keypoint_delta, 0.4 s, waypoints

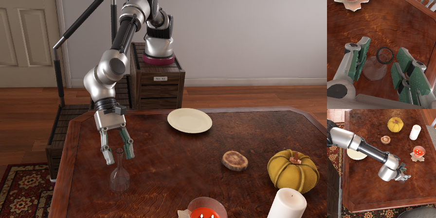R -95 567 651, 33 71 -62, -88 0 -47, 50. Camera 695, 3 52 86, 100 -7 0

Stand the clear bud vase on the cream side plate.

R499500500465499481535499519
